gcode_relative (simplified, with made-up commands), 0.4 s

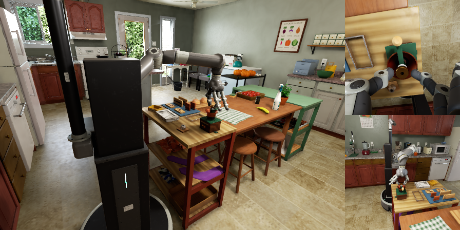R 94 -648 989, 0 0 -100, -100 5 0, 38, tips 0 -31 175, 30 119 162, 0 30 178, -30 122 159. Base. Camera -796 77 1362, 83 -40 -38, -42 -91 3

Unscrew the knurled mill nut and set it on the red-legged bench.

G91 G1 X0.1 Y-0.3 Z-0.1 A-0.1 B0.1 C-46.9 S37.3
